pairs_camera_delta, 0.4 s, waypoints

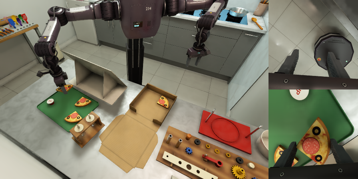R -456 -8 917, 0 69 73, -40 -67 63, 69. L 406 -178 985, -1 68 73, -98 14 -14, 60. Base. Camera 750, 0 -68 -73

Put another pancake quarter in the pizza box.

R: position x=+101 y=+20 z=-43 rotation rx=+0.4 ry=+0.6 rz=+0.9 grip=-3 | L: position x=+1 y=+1 z=+0 | base forward=+0 left=+0 turn_left=+0.0
